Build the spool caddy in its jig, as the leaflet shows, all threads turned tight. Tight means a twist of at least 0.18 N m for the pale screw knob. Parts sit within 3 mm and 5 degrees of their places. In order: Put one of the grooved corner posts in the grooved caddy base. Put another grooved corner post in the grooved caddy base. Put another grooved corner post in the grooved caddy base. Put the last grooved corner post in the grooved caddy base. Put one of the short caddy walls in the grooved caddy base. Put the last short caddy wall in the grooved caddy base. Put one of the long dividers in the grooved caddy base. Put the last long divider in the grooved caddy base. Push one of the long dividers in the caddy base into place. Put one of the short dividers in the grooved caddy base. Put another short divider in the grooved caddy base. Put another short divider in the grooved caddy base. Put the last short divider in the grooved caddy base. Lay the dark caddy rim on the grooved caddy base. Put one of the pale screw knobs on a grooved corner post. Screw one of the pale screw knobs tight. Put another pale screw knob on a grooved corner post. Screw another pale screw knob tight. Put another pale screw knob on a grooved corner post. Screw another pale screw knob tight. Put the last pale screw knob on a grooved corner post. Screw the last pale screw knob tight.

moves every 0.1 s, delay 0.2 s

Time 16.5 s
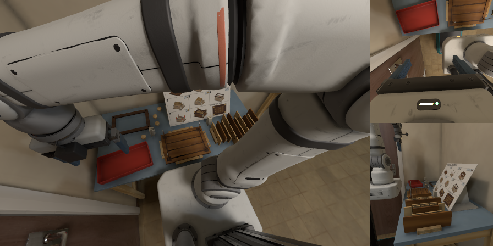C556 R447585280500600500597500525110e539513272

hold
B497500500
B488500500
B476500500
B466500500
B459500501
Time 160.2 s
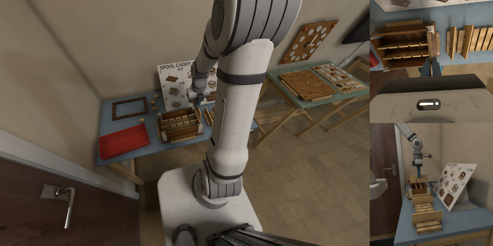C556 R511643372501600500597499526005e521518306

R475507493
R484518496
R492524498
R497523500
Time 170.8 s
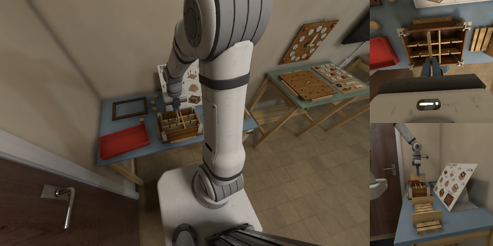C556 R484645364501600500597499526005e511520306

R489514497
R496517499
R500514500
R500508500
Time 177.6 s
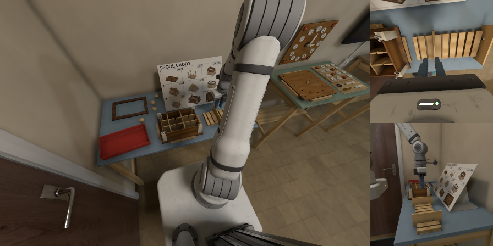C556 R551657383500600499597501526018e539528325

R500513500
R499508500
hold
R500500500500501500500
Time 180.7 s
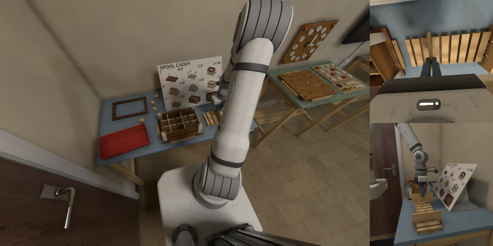C556 R552661384500600499597500525005e540531329

R481471495
R472479492
R462486489
R455489487
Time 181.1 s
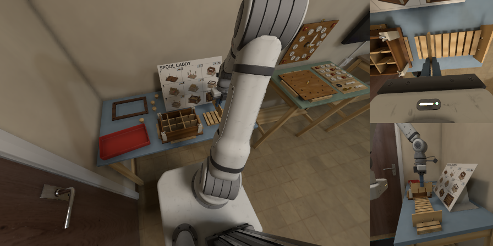C556 R546651382500600499597500525005e535524320

R451491486500499500500
R449491486
R448491485
R448491485
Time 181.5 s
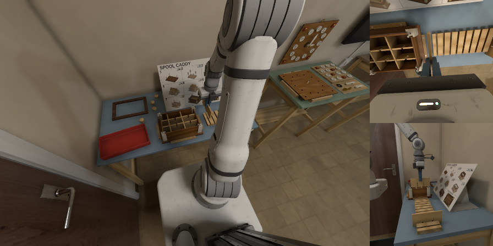C556 R524647376501600499597499526005e527521313

R448491485
R448491485
R450491485
R453492486
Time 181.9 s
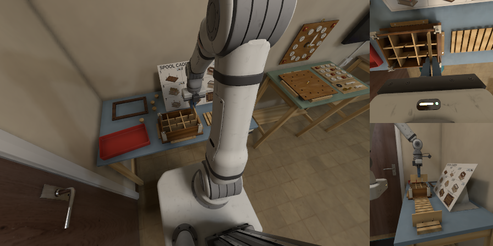C556 R506643370501600500597499526005e520519307

R461495489
R469501492
R480512495
R489521497
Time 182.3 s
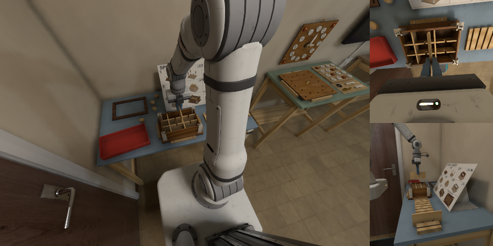C556 R488642365501600499597499526005e515518304

R495524499
R499521500
R500514500
R501508500
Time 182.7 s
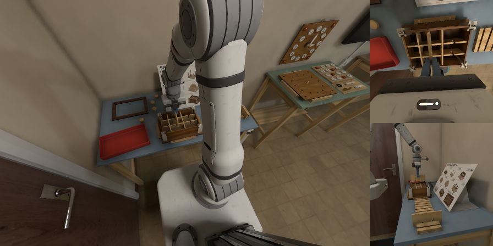C556 R487651365501600499597500526005e511521310

hold
hold
hold
hold
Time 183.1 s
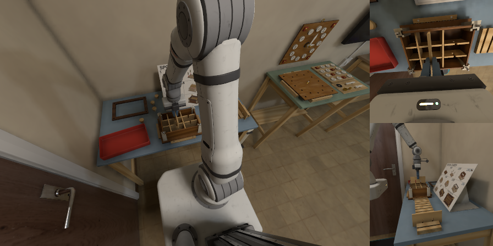C556 R487652365500600499597500526005e511522312

R499502500
R499504499
R499505499
R500505500
R500506500
R500506500
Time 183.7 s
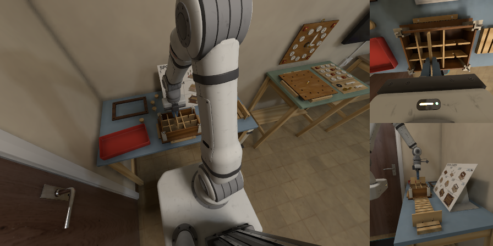C556 R486654365501600499597500526005e510522313

R500506500
R501505500
hold
R500501500
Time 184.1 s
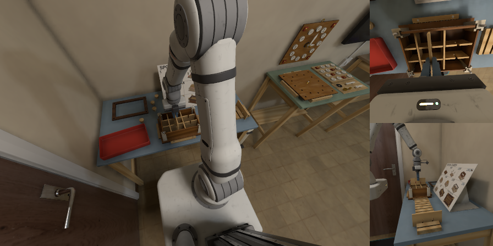C556 R486656365500600499597500526005e509523315

hold
hold
R500500500
R500505500
R500510500
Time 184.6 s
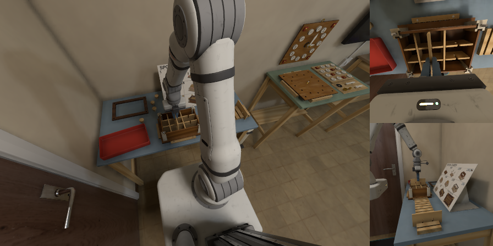C556 R486657365500600499597500526005e509524315

R500515500
R500516499
R500514499
R500512499
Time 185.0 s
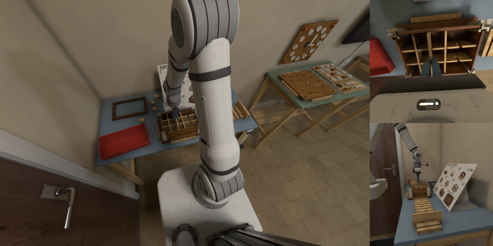C556 R486663365500600499597500526005e507526319

R500513500
R500515500
R500515500
R500512500
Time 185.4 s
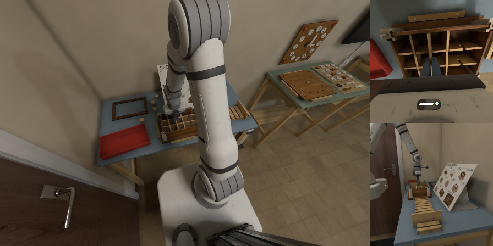C556 R486669365500600499597500526005e506529323

R500509500
R500507500
hold
hold
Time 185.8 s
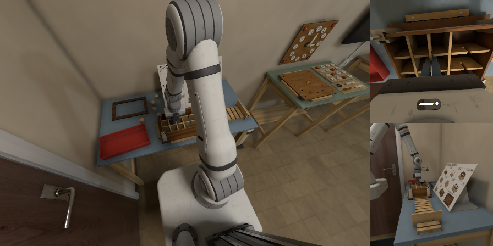C556 R486672365500600499597500526005e504531326

R500501500500500500513
hold
hold
hold
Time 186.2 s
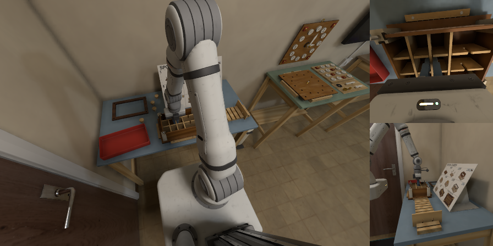C556 R486673365500600499597500526018e504531326

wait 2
R500491500
R500481500
R501473499
R502472500
